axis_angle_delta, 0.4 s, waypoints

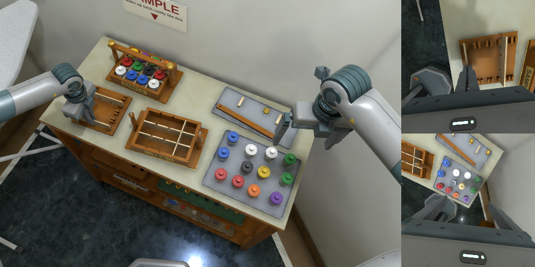R 537 -408 321, 0 0 -100, 0 -100 0, 128. L 691 260 47, 0 0 -100, 96 -27 0, 3. Base. Camera 175 -137 1087, 43 0 -90, 7 -100 3

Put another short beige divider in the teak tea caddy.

left position: -0.8 -1.4 7.7; rotation: -0.01 0.01 -1.00 3.6; gripper: 0.0
base: 0.0 0.0 0.0
